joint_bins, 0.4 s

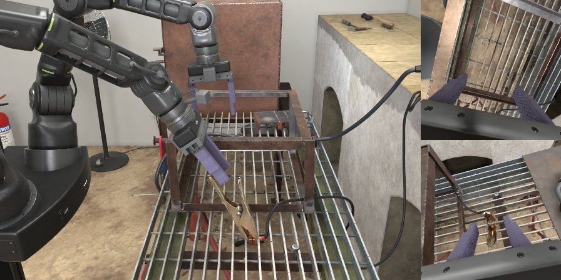R joints -37 15 -19 116 -51 30 56, 576 -106 185, 57 -1 -82, -1 -100 0, 50. L joints -52 29 -50 87 1 70 -80, 544 151 233, 9 1 -100, 99 9 9, 90. Torso joints 514. Camera 618 -949 642, -7 91 -41, 100 7 -3

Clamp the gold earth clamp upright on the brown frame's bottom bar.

128 128 128 128 128 128 128 116 157 156 156 115 138 107 77 209 128
